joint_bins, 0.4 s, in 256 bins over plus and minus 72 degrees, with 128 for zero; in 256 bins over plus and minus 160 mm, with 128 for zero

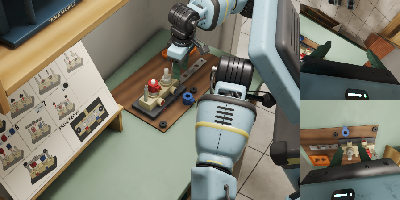R joints 139 43 -91 100 -75 99 -108, 510 -219 156, 0 0 -100, 24 97 0, 45. L joints 150 37 -68 115 131 -112 91, 331 155 301, 0 0 -100, 0 100 0, 110. Torso joints 346. Base. Camera 320 846 1110, 19 -68 -71, -97 -26 -1

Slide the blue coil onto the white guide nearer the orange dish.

124 135 129 139 126 126 106 105 128 128 128 128 128 128 128 255 128 128 128 128
